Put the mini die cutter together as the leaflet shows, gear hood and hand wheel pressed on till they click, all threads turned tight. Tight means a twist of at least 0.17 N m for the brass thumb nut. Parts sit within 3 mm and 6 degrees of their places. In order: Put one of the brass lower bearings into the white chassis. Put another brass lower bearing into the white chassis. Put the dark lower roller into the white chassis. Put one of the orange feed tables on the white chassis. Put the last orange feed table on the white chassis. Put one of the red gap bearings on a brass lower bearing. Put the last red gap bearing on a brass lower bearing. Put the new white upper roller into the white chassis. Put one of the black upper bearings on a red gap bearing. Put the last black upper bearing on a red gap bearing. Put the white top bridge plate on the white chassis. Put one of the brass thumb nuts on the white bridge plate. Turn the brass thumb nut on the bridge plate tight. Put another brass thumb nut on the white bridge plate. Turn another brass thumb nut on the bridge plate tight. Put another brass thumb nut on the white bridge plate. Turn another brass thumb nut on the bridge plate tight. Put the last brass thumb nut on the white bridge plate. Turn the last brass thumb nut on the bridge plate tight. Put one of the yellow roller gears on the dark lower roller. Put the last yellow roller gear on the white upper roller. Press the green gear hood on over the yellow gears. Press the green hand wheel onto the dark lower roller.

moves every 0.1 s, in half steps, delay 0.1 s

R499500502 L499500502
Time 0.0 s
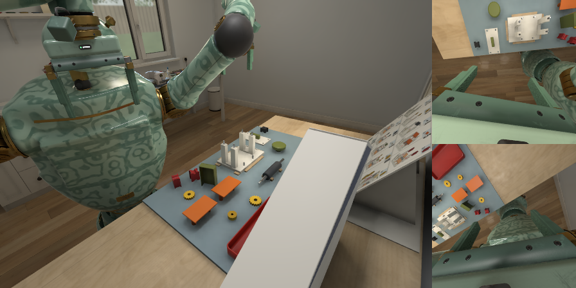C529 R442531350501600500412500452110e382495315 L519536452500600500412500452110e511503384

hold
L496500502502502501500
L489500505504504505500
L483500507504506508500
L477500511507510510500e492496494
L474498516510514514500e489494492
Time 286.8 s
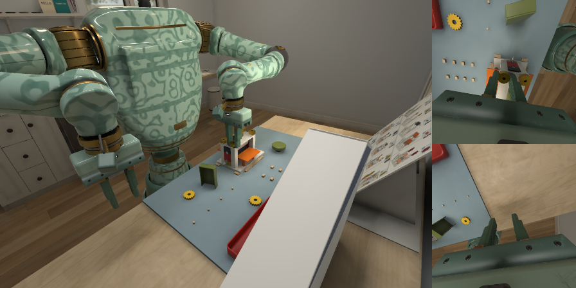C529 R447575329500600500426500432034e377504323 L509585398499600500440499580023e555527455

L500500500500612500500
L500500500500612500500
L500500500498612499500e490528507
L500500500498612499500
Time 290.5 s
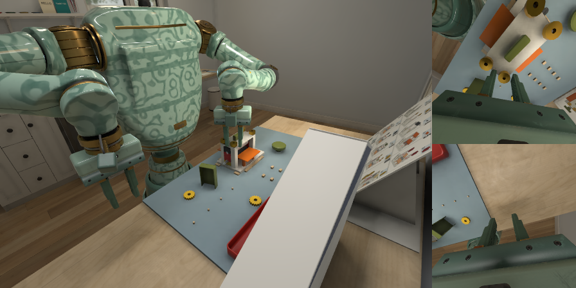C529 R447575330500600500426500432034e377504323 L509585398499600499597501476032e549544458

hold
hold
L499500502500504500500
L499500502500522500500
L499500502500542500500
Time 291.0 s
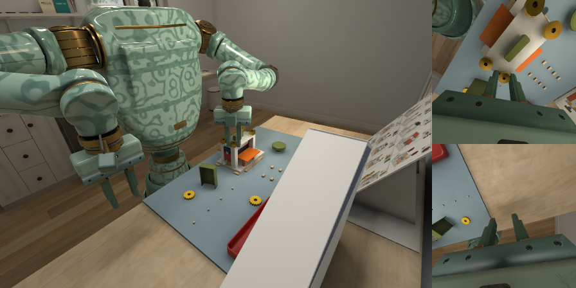C529 R447575330500600500426500432034e377504323 L509585398499600499597501476023e549544458

L499500502500554500500e490518503
L499500502500556500500
L499500502500556500500
L497500500500554500500
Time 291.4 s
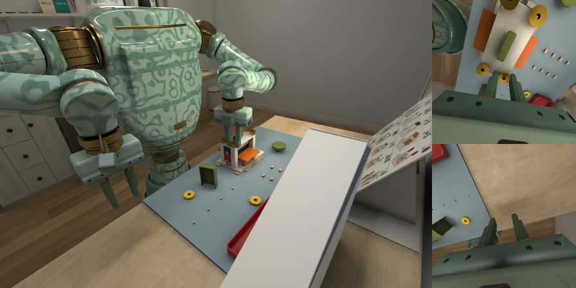C529 R447575330500600500426500432034e377504323 L509585398499600499584500445024e547546458

L497500500500536500500
hold
hold
L499500502500500500510
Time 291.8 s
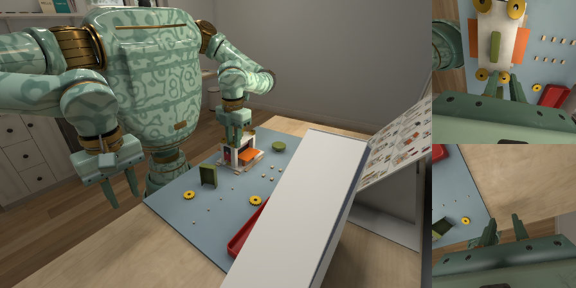C529 R447575330500600500426500432034e377504323 L509585398499600499567500426024e547548459

hold
hold
L500498500
L500494500
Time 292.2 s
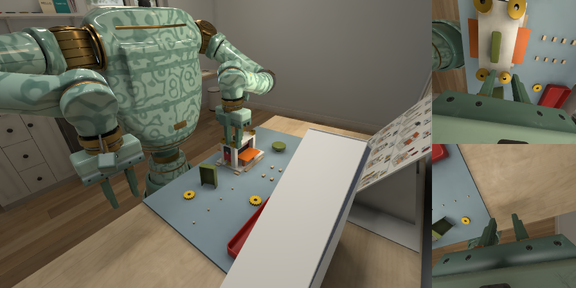C529 R447575330500600500426500432034e377504323 L509585398499600499567500426034e547548459

L501476498
L500458497499496502500
L501462491497490505500
L503480485494484505500
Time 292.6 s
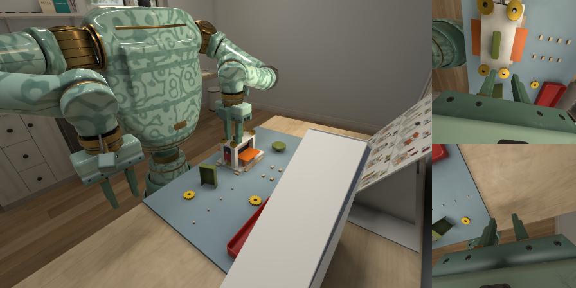C529 R447575330500600500426500432034e377504323 L509579398498600498569500427034e548544457

L504494481494480505500e493510500
L502498480494478505503
L504498478491476506500
L504498478491476506500
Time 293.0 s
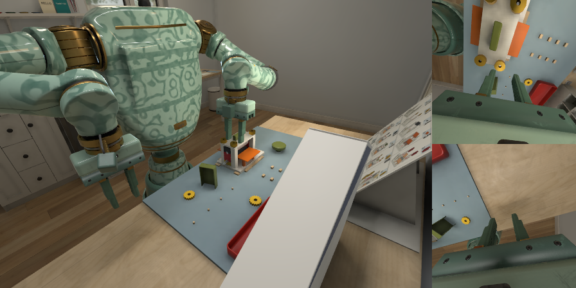C529 R447575330500600500426500432034e377504323 L510578394495600494579500438037e548544457

L504500481492478504500
L504502481492478504500
L504508474489472505500
L507516466487466505503
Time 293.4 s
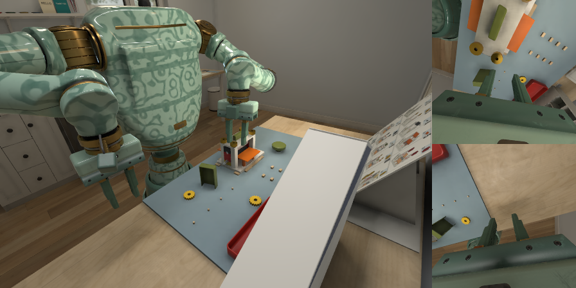C529 R447575330500600500426500432034e377504323 L511578389493599487588500452037e547546457

L509522460484460506500
L509526457482454504505e468544507
L511526457480452503500e464544506
L513526455479452502500
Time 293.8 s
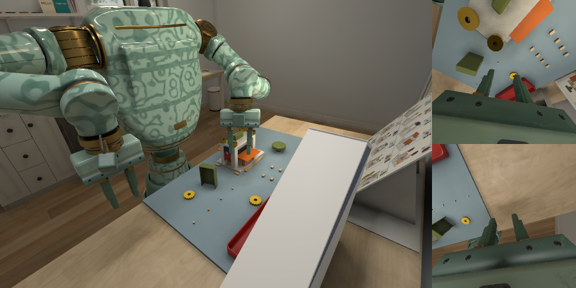C529 R447575330500600500426500432034e377504323 L512583380495596474598500481042e542553458

L513526455478452499500
L514526456480452498503
L514526456479454495500
L516526457480454493500
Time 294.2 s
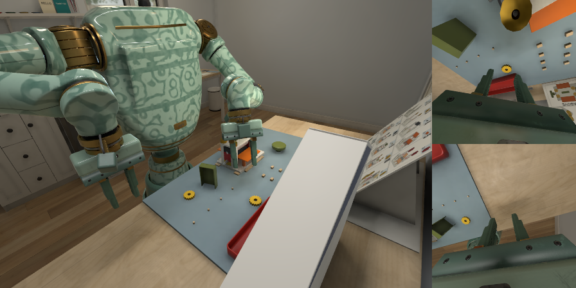C529 R447575330500600500426500432034e377504323 L516589371506592461599500516045e535560458

L516526457479452492500
L516524457480452490503
L516524460481454489500
L517524463483456490500
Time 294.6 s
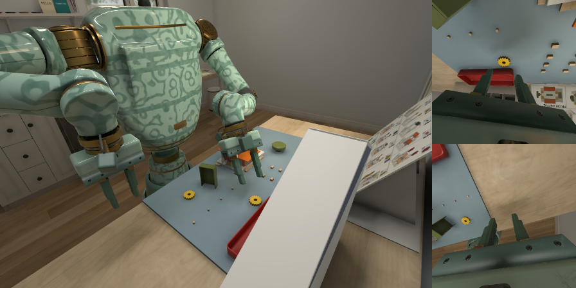C529 R447575330500600500426500432034e377504323 L519594362526585454588499548048e528564455

L514532470487464491500
L508534481490476493500
L504524491493488495500
hold
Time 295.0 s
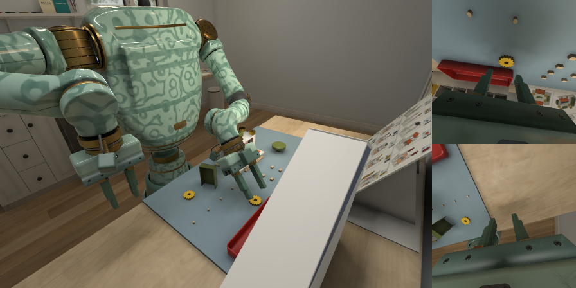C529 R447575329500600500426500432034e377504323 L522601356540580455575500567048e521566450

hold
hold
L500512500503498500500
L502526501
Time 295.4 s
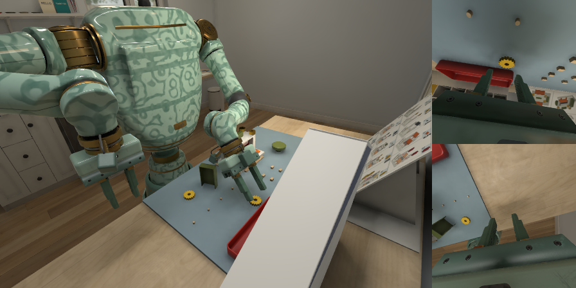C529 R447575330500600500426500432034e377504323 L522602356541579455574500567048e520566450

L502530501
L502526501
L499516502
hold
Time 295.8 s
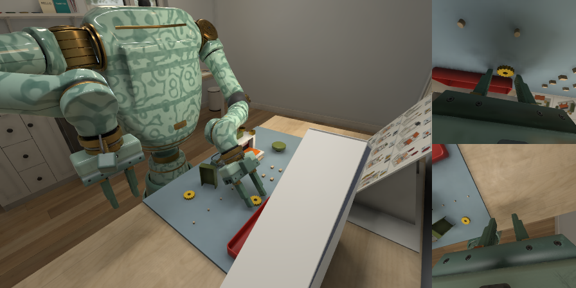C529 R447575330500600500426500432034e377504323 L522608356541580456574499568048e520566450

hold
L500498500500500500460
L500498500500500500460
L500498500500500500460
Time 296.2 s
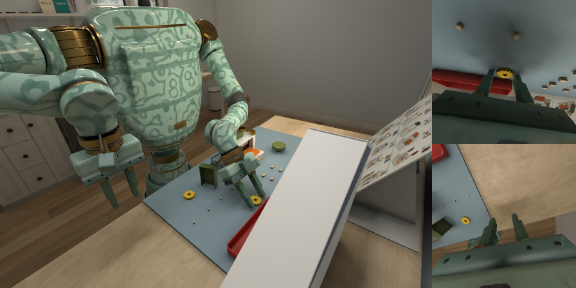C529 R447575330500600500426500432034e377504323 L522608356541580456574499568031e520566450

L500498500500500500490
L500498500500500500490
L499500502500500500490
hold
hold
L500498500
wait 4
Le520488497
L500498500e541470488
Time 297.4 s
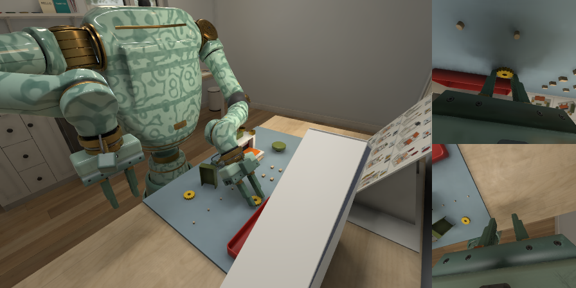C529 R447575330500600500426500432034e377504323 L522608356541580456574499568031e520566450

Le552456483
L502498501499500502500e550448479
Le546444477
L502498501e540442472
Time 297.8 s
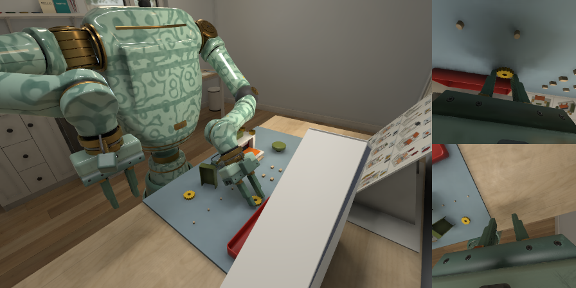C529 R447575329500600500426500432034e377504323 L522608356541580456574499568031e529558446

L503482502502498501500e530452479
L502458504503498502500e521468491
L502444521509490509500e517482500
L506446543516476516500e515488506
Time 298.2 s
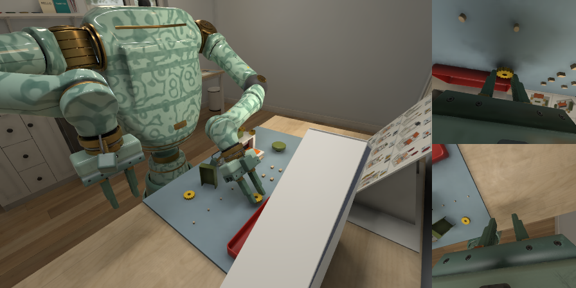C529 R447575329500600500426500432034e377504323 L522604356541580457573499568031e535549443

L508456560521468522500e516492509
L509466566523464526500
L510472569521462530500
L510472569518462530500
